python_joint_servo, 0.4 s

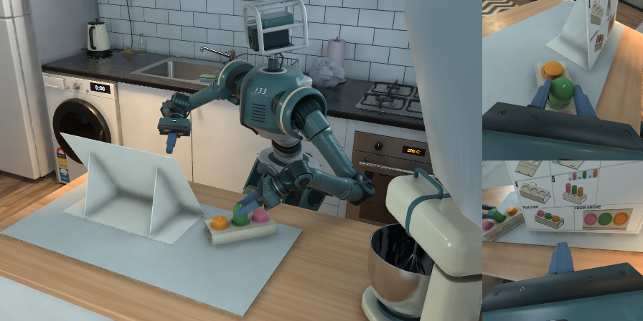R joints 53 36 -53 127 -131 67 27, 454 -7 148, 53 63 -57, 77 -64 -1, 0. L joints -20 45 40 121 -95 73 -32, 400 389 94, 68 -44 -58, -55 -84 -1, 43. Torso joints 406. Base. Camera 1100 1521 869, -48 -77 -42, -85 52 1
right.servo_j([0.930, 0.620, -0.920, 2.215, -2.290, 1.176, 0.463])
right.gripper.move(0.000)
left.servo_j([-0.350, 0.785, 0.703, 2.118, -1.650, 1.268, -0.554])
left.gripper.move(0.043)
torso.move(0.406)
base.move(0.000, 0.000, 0.000)

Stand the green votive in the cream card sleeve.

left.servo_j([-0.358, 0.768, 0.690, 2.110, -1.661, 1.253, -0.578])
left.gripper.move(0.033)
